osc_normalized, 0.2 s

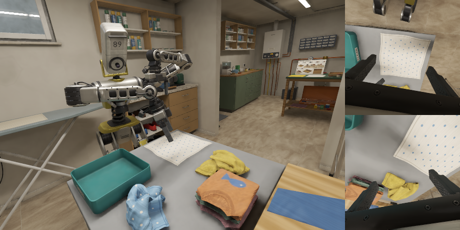R 543 33 154, 23 25 -94, -80 60 -4, 110. L 318 125 292, 0 0 -100, 0 100 0, 110. Base. Camera 1085 -339 460, -77 56 -31, 61 79 -7

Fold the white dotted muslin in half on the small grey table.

[-0.029, 0.004, -0.013, -0.015, 0.058, -0.048, -1.00, 0.000, 0.000, 0.000, 0.000, 0.000, 0.000, -1.00, 0.000, 0.000, 0.000]
